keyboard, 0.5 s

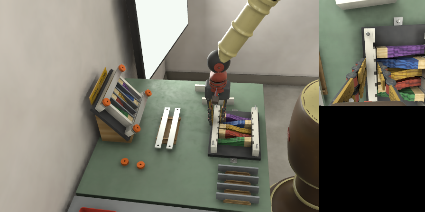R 150 967 1025, 0 100 0, 98 0 -18, 27. Base. Camera 1022, -6 65 76, 100 8 0

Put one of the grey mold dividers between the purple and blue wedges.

> w2
